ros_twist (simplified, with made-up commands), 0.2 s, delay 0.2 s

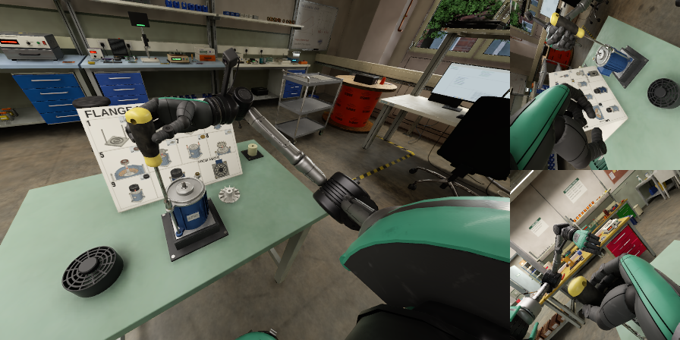R 440 -48 349, -70 70 -12, 70 71 8, 25, tips 15 25 124, 23 65 126, 4 65 125, -12 62 121, -27 61 109. L 521 231 306, 38 -4 -93, 10 100 -1, 7, tips 17 -31 107, 18 -63 108, 7 -43 74, -10 -40 66, -22 -39 60. Base. Head -33 32. Camera 138 -49 491, 62 -47 -63, -55 -83 8

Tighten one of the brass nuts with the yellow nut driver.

right_twist: {linear: {x: 0.022, y: -0.091, z: 0.093}, angular: {x: 0.23, y: -0.20, z: -0.22}}
right_gripper: {position: 0.010}
right_thumb: {thumb_x: 0.000, thumb_y: 0.000, thumb_z: 0.000}
right_index: {index_x: 0.000, index_y: 0.000, index_z: 0.000}
right_middle: {middle_x: 0.001, middle_y: 0.006, middle_z: 0.003}
right_ring: {ring_x: 0.000, ring_y: 0.000, ring_z: 0.000}
right_little: {little_x: 0.000, little_y: 0.000, little_z: 0.000}
left_twist: {linear: {x: 0.000, y: 0.000, z: 0.000}, angular: {x: 0.00, y: 0.00, z: 0.00}}
left_gripper: {position: 0.007}
left_thumb: {thumb_x: 0.000, thumb_y: 0.000, thumb_z: 0.000}
left_index: {index_x: 0.000, index_y: 0.000, index_z: 0.000}
left_middle: {middle_x: 0.000, middle_y: 0.000, middle_z: 0.000}
left_ring: {ring_x: 0.000, ring_y: 0.000, ring_z: 0.000}
left_little: {little_x: 0.000, little_y: 0.000, little_z: 0.000}
cmd_vel: {linear: {x: 0.000, y: 0.000}, angular: {z: 0.00}}
head: {pan: 0.00, tilt: 0.00}
